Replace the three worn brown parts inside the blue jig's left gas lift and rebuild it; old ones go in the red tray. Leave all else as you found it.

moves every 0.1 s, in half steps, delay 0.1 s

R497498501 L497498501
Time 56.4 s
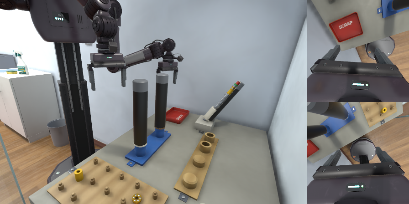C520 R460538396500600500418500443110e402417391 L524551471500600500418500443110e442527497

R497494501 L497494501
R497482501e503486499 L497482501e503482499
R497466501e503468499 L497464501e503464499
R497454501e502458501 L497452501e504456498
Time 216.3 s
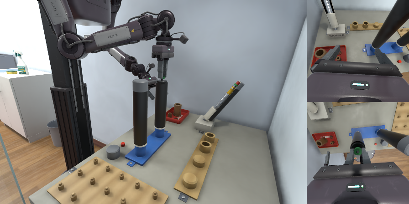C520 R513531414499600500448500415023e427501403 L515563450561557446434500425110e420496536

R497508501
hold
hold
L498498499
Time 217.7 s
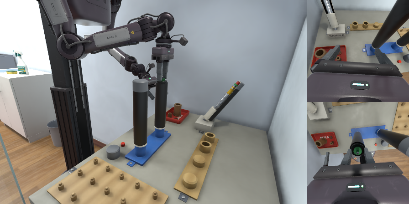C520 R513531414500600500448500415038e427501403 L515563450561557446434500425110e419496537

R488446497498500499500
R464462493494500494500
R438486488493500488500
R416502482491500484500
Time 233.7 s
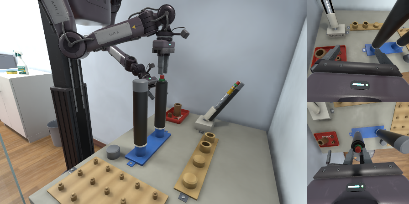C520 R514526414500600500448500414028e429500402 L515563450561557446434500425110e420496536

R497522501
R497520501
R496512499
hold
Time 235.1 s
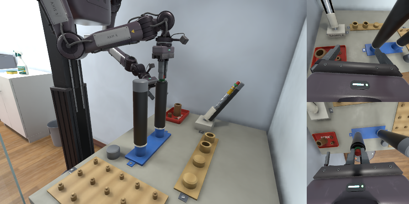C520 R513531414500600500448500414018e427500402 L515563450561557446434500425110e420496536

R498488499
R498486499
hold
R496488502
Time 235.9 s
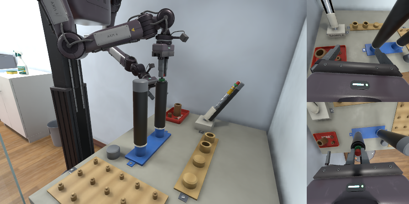C520 R514529414500600500448500414018e428500402 L515563450561557446434500425110e420496536

R497508501
R497506501498500499510
hold
hold
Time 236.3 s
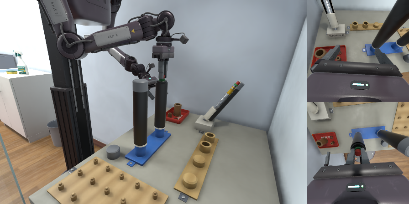C520 R514530414500600500448500414018e427500402 L515563450561557446434500425110e420496536

hold
hold
hold
R497496501
R496488499
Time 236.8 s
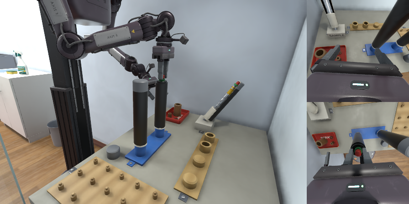C520 R514531414500600500448500414028e427500402 L515563450561557446434500425110e420496536

R498478499
R498476499
R497480501
R497488501
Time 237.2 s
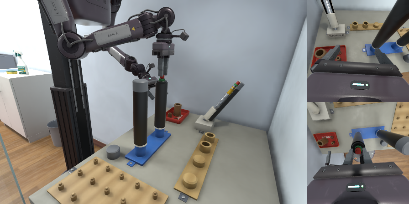C520 R514527414500600500448500414028e428500402 L515563450561557446434500425110e420496536

hold
hold
R498498499500500500472
hold
hold
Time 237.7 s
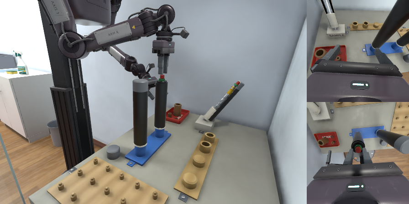C520 R514526414500600500448500414028e429500401 L515563450561557446434500425110e420496536

hold
hold
hold
R496500499
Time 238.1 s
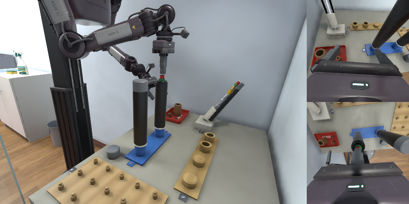C520 R514526414500600500448500414000e429500401 L515563450561557446434500425110e420496536

R496510499
R497520501
R496526502
R494536501
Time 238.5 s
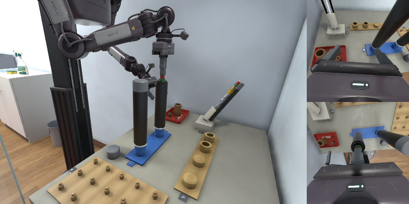C520 R514527414501600500448500414000e428500402 L515563450561557446434500425110e420496536

R493548500
R492556497
R492556497
hold
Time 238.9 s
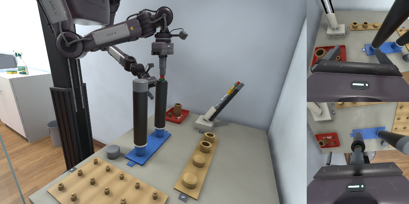C520 R513527415503600500448501414000e428500402 L514562450562557446434500425110e420496536

R494548498
R495538497
R495522497
R495504497
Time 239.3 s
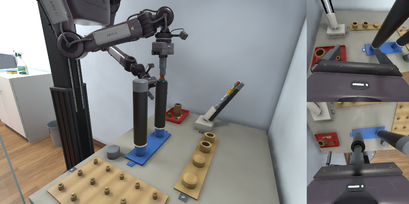C520 R514527415502600500448501414000e428500402 L514563450561557446434500425110e420496536

R497496498
R498490499500500500528
R496488499
hold
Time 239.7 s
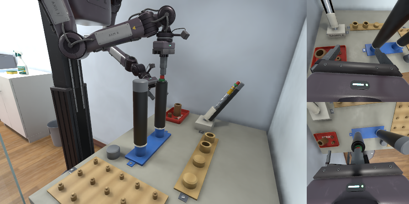C520 R514526414500600500448500414000e429500401 L515563450561558446434500425110e420496536

hold
hold
R500500500
R500502500
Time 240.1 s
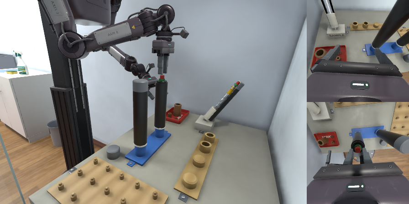C520 R513526414500600500448500414028e429500401 L515563450561557446434500425110e419496537

R497510501
R496518499
R496522499
R498520499
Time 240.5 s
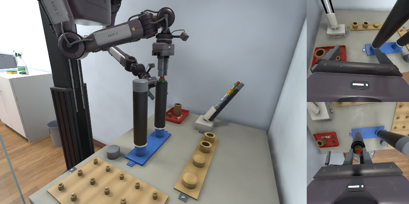C520 R513528414500600500448500414028e428500402 L515563450561557446434500425110e420496536

R498512499
hold
hold
R497498501500500500472
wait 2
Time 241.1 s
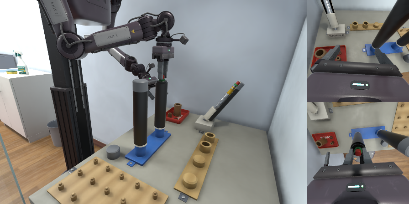C520 R513531414500600500448500414028e427500402 L515563450561557446434500425110e420496536

R498498499
hold
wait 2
R498494499
R498492499
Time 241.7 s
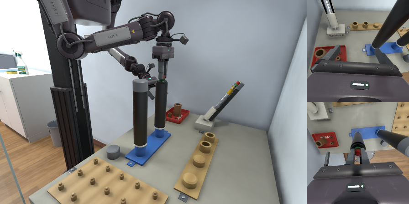C520 R513531414500600500448500414018e427500402 L515563450561557446434500425110e420496536

R498488499
R497486501
R497484501
hold
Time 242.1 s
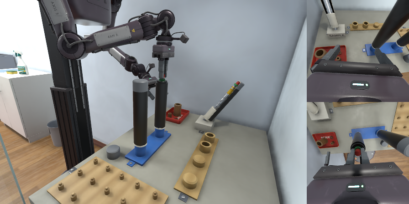C520 R514530414500600500448500414018e428500402 L515563450561557446434500425110e419496537

hold
hold
R498490499
R497480501
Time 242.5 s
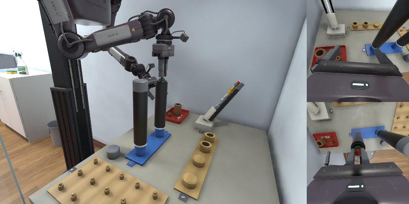C520 R514529414500600500448500414018e428500402 L515563450561557446434500425110e420496536

R496476502
R496480502
R496498499
R498516499
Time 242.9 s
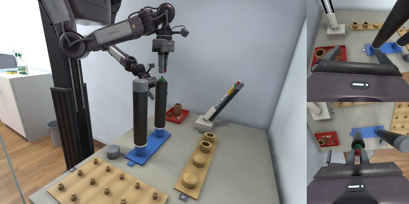C520 R513524415500600500448500414018e429500401 L515563450561557446434500425110e420496536

R498522499
R498520499
R496520499
R496522499
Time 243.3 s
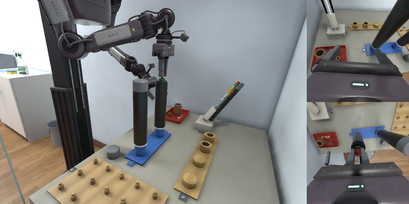C520 R514528414500600500448500414018e428500402 L515563450561557446434500425110e420496536

R497526501
R494528501
R494538501
R494546498
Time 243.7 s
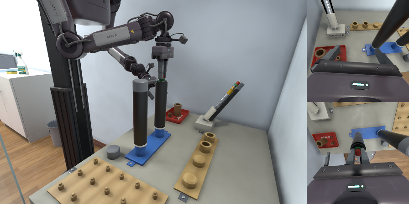C520 R513531415501600499448500414018e427500402 L514563450562557446434500425110e420496536

R494548498
R494546498
R494540498501500503500
R494534498
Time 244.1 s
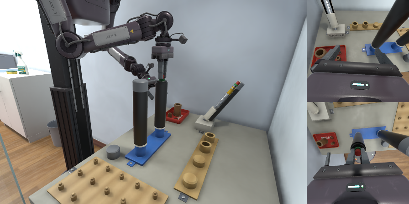C520 R513531415502600499448500414018e427500402 L514563450562557446434500425110e420496536

R494528498
R495524497
hold
R496522499
